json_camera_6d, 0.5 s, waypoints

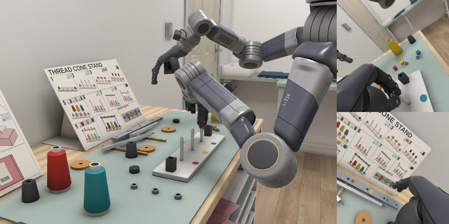R -2 -108 1149, 0 97 25, -85 -13 50, 96, tips 15 -12 123, 23 106 124, 6 106 125, -10 40 66, -21 39 60. L 105 33 1002, 5 87 49, -19 49 -85, 0, tips 15 -39 124, 24 -53 125, 7 -54 126, -10 -41 59, -21 -40 54. Base. Camera 372, 0 -97 -25
{"right": {"position": [-0.002, -0.108, 1.149], "rotation": [-0.521, 0.210, -0.827, -0.853, -0.133, 0.504], "gripper": 0.096, "thumb": [0.015, -0.012, 0.123], "index": [0.023, 0.106, 0.124], "middle": [0.006, 0.106, 0.125], "ring": [-0.010, 0.040, 0.066], "little": [-0.021, 0.039, 0.060]}, "left": {"position": [0.105, 0.033, 1.002], "rotation": [0.980, 0.052, -0.192, -0.192, 0.489, -0.851], "gripper": 0.000, "thumb": [0.015, -0.039, 0.124], "index": [0.024, -0.053, 0.125], "middle": [0.007, -0.054, 0.126], "ring": [-0.010, -0.041, 0.059], "little": [-0.021, -0.040, 0.054]}, "base": [0.000, 0.000, 0.000]}

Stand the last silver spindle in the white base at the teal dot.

{"right": {"position": [-0.001, -0.108, 1.149], "rotation": [-0.521, 0.211, -0.827, -0.853, -0.134, 0.504], "gripper": 0.096, "thumb": [0.015, -0.012, 0.123], "index": [0.023, 0.106, 0.124], "middle": [0.006, 0.106, 0.125], "ring": [-0.010, 0.040, 0.066], "little": [-0.021, 0.040, 0.061]}, "left": {"position": [0.106, 0.033, 1.009], "rotation": [0.980, 0.059, -0.190, -0.198, 0.361, -0.911], "gripper": 0.000, "thumb": [0.015, -0.045, 0.122], "index": [0.024, -0.050, 0.124], "middle": [0.006, -0.051, 0.124], "ring": [-0.010, -0.041, 0.059], "little": [-0.021, -0.040, 0.054]}, "base": [0.000, 0.000, 0.000]}
